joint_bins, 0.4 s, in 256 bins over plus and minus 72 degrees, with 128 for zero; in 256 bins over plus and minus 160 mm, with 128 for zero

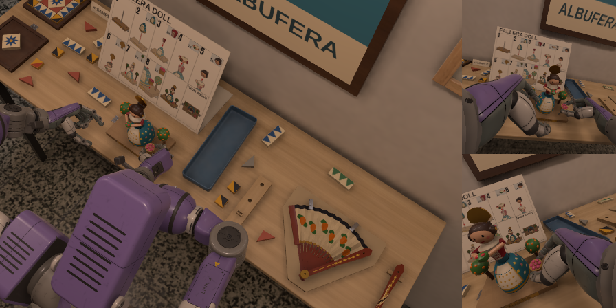R joints 113 -4 -96 97 -159 85 -25, 526 227 64, 39 66 -64, 86 -51 0, 13, tips 15 25 124, 16 63 126, 6 44 67, -10 42 60. L joints 40 134 -42 120 40 26 123, 439 352 152, 18 -68 -71, -97 -26 0, 35, tips 15 -12 124, 15 -81 125, 6 -44 74, -10 -40 66. Torso joints 343. Base. Camera 65 -292 1383, 40 22 -89, 58 -81 6

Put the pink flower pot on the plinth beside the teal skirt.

126 126 126 126 126 127 129 0 128 128 128 128 128 128 128 128 128 128 128 128 128 128 128 128 128 128 128 93 128 128 128 128 128 128 128 128 128 128 128 128 128 128 128 128
